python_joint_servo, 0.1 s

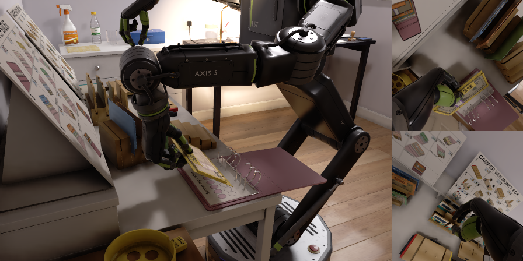R joints 110 57 -100 127 -113 79 -104, 448 -200 248, 0 0 -100, 100 -6 0, 12, tips 15 34 124, 23 60 126, 6 61 125, -10 40 66, -21 39 59. L joints 70 32 -64 49 78 -105 7, 500 287 90, -80 0 -60, -58 20 79, 0, tips 16 -41 124, 20 -57 126, 3 -55 125, -10 -40 66, -22 -39 59. Torso joints 382. Base. Camera 752 850 418, -40 -82 -41, -90 44 0
right.servo_j([1.925, 1.001, -1.740, 2.225, -1.968, 1.380, -1.811])
right.gripper.move(0.012)
right.move_thumb(0.015, 0.034, 0.124)
right.move_index(0.023, 0.060, 0.126)
right.move_middle(0.006, 0.061, 0.125)
right.move_ring(-0.010, 0.040, 0.066)
right.move_little(-0.021, 0.039, 0.059)
left.servo_j([1.224, 0.559, -1.113, 0.861, 1.368, -1.829, 0.117])
left.gripper.move(0.000)
left.move_thumb(0.016, -0.041, 0.124)
left.move_index(0.020, -0.057, 0.126)
left.move_middle(0.003, -0.055, 0.125)
left.move_ring(-0.010, -0.040, 0.066)
left.move_little(-0.022, -0.039, 0.059)
torso.move(0.382)
base.move(0.000, 0.000, 0.000)

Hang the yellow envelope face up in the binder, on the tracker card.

left.servo_j([1.223, 0.562, -1.112, 0.871, 1.369, -1.832, 0.124])
left.move_thumb(0.018, -0.054, 0.119)
left.move_index(0.019, -0.049, 0.124)
left.move_middle(0.004, -0.049, 0.122)
left.move_little(-0.021, -0.039, 0.060)
